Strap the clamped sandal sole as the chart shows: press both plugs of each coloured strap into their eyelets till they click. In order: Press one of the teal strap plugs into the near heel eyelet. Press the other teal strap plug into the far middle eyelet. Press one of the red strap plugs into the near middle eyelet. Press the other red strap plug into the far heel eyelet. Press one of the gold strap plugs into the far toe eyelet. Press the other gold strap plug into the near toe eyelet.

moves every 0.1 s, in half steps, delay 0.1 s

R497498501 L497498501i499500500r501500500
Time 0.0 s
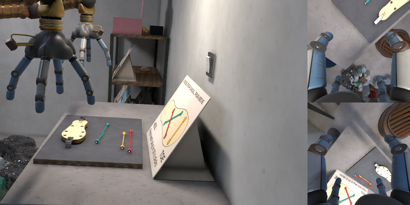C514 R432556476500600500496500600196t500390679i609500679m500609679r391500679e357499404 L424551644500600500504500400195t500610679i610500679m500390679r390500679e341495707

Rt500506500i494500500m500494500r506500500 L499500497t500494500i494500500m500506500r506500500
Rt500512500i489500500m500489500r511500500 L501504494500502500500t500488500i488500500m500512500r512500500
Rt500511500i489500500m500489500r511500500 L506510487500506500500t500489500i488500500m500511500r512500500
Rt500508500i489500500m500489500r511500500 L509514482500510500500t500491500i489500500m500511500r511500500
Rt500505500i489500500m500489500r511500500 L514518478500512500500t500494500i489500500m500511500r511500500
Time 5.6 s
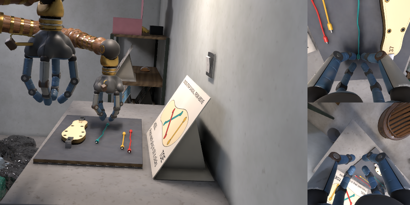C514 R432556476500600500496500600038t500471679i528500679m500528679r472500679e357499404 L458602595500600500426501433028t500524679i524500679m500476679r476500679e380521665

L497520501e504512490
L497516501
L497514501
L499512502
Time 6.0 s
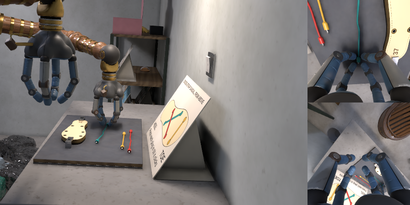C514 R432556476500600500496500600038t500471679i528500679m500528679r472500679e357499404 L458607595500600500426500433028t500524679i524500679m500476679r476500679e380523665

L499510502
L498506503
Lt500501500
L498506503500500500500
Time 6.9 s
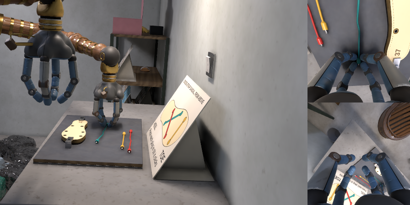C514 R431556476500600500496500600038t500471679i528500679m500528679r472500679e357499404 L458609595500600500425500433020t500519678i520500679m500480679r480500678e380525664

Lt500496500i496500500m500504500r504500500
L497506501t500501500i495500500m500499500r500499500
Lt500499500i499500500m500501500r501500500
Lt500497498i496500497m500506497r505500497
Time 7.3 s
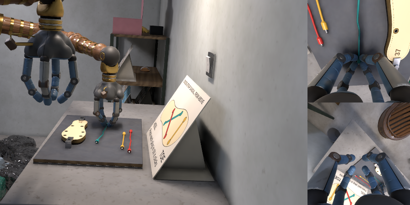C514 R431556476500600500496500600038t500471679i528500679m500528679r472500679e357499404 L458608595500600500425500433015t500517679i516500679m500482679r482500679e380525664

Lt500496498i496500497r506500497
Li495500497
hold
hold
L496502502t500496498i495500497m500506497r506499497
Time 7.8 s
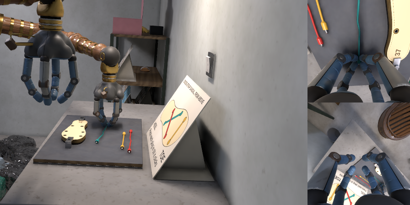C514 R431556476500600500496500600038t500471679i528500679m500528679r472500679e357499404 L458609595500600500425500433014t500516678i516500678m500483679r482500678e380525664

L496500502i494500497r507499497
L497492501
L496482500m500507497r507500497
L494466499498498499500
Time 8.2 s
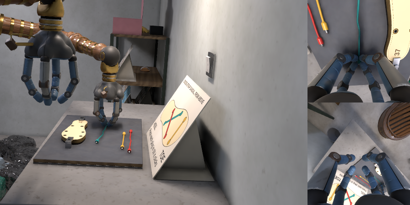C514 R432556476500600500496500600038t500471679i528500679m500528679r472500679e357499404 L458608595500600500425500433013t500516678i516500678m500483678r483500679e380525664

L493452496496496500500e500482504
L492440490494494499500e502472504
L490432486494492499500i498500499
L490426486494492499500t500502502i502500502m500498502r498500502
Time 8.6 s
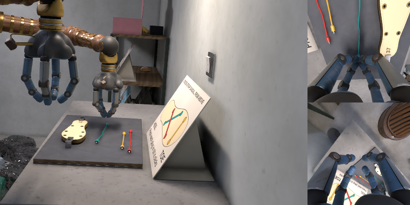C514 R431556476500600500496500600038t500471679i528500679m500528679r472500679e357499404 L457597593501600497428499431006t500513677i512500676m500488677r488500676e379520667

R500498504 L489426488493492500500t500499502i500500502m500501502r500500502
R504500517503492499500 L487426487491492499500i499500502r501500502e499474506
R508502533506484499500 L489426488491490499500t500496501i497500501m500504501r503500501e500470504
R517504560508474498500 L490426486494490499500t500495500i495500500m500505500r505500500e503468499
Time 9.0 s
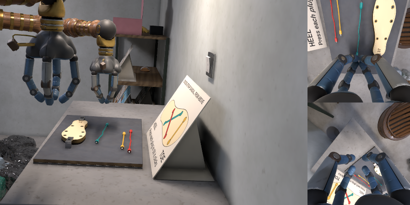C514 R432556478500600502492498600038t500471679i528500679m500528679r472500679e357500405 L454580590503600492433496426006t500513679i513500679m500487679r487500679e378514669

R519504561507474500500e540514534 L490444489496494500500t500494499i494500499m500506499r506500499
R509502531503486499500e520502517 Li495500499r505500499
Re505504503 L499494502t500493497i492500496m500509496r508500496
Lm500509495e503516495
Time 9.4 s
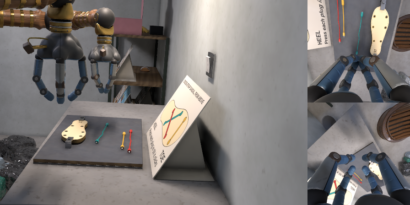C514 R436557487500600505478495597038t500471679i528500679m500529679r472500679e363501410 L454571588504599489436494424003t500511681i512500681m500488681r488500681e378507671

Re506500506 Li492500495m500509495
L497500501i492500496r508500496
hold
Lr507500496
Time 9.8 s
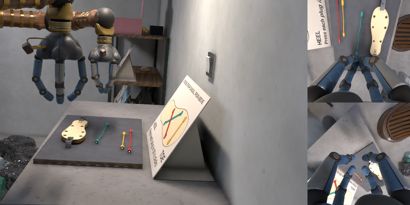C514 R435557487500600505478495597038t500471679i528500679m500529679r472500679e363502409 L453571588504599489436494424002t500511681i511500680m500489681r489500680e378508670

Lm499508496
Li493499496
Lt500498497i497499497m499504497r503499497
Lt500511500i507499498m499494498r493499498
Lt500515499i515499499m499482501r484500500
Lt500515500i515499500m500484500r485499500
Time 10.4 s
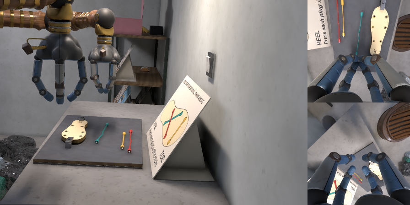C514 R435557487500600505478495597038t500471679i528500679m500529679r472500679e363502409 L453571588504599489436494424010t500516680i514499678m499486679r486500678e378508670

Lt500508499m500489500r490500501
Lr496500500
Li502501500
Li500501500m501500500r500501500
Lt500499500
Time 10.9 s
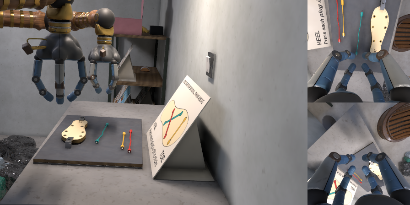C514 R435557487500600505478495597038t500471679i528500679m500529679r472500679e363502409 L453571588504599489435494424034t500527679i527500679m500473679r473500679e378508670

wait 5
L496494502
L496486502
L498478503
L497472505
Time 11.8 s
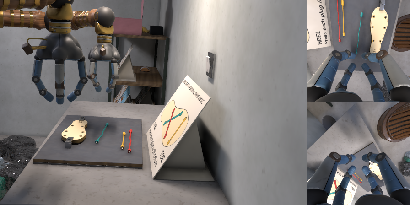C514 R435557487500600505478495597038t500471679i528500679m500529679r472500679e363502409 L453569588504599489435494424034t500526679i527500679m500473679r473500679e378508671

L497476505
L496484502
L497492501
L497496501
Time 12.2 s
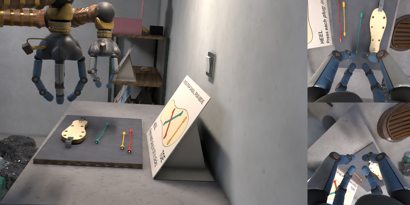C514 R435557487500600505478495597038t500471679i528500679m500529679r472500679e363502409 L453565588504599489436494424034t500526679i527500679m500473679r473500679e378506671

hold
hold
R502506513500496500500t500505500i496500500m500495500r504500500 L497498501499506497500t500502500i502500500m500498500r498500500
R505516529498492499500t500507497i491500496m500492496r509500496 L497498501499516494500
R515532552498488499500t500502500i498500500m500498500r502500500 L498500503497530489500t500502500e493506512
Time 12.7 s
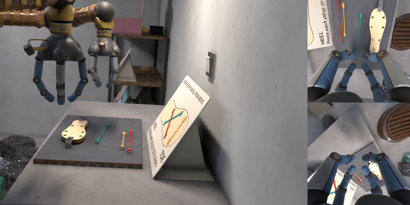C514 R436559490500600505475495597030t500476679i524500678m500525678r476500678e365503411 L453565588505599489431495428036t500528679i528500679m500472679r472500679e377506671

R522546570498484499500t500504498i494500497m500494497r506500497 L497500505498540485500
R526554584498480499500t500510495i486500493m500486493r514500493e559526565 L497500505497546482500
R526554587497478498500t500501500i499500500m500499500r501500500e557522571 L496498502496550483500e495512511
R526554587497478498500t500503499i496500498m500496498r504500498e555526574 L496498502496550483500e499506506
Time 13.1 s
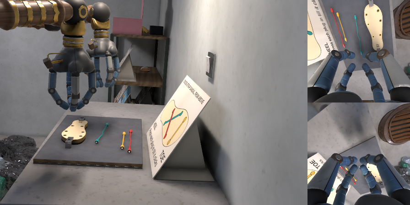C514 R441569505499600504463496593013t500483675i515500674m500515674r485500674e373507420 L453565588512598484413503451038t500529679i529500679m500471679r471500679e375507675

R526554584498478499500t500494504i509500505m500509505r491500505e551530577 L496498502495548481500
R527554582499478497500e545528575 L495498504495548481500
R526556584498478496500e546526582 L495498504495550481500e483536520
R526556584498478496500e542526585 L497500501496548483500
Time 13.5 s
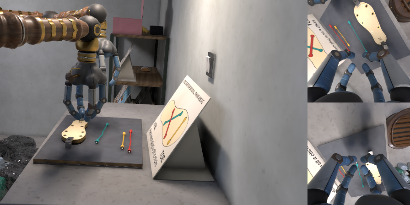C514 R448582523499600502448498585026t500477679i522500678m500523678r478500678e384512436 L453565588518596476402515488038t500529679i529500679m500471679r471500679e371509681

R526556584499478497500t500499500 L497500501498544485500
R523552573499482497500 L497498501498532487500
R516550557499486497500 L497498501498520492500
R511534532499490497500
